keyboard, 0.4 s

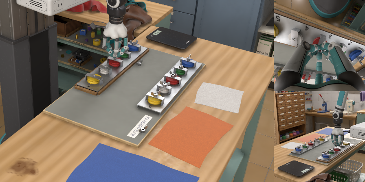R -36 914 1761, 0 100 0, 88 0 48, 13, tips 0 -11 144, 11 -5 145, 10 12 146, -10 13 147, -12 -6 146. Camera 997, 4 53 85, 100 -7 0

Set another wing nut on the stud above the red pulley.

> d1 f2 x13 index 1 -1 1 middle -1 0 0
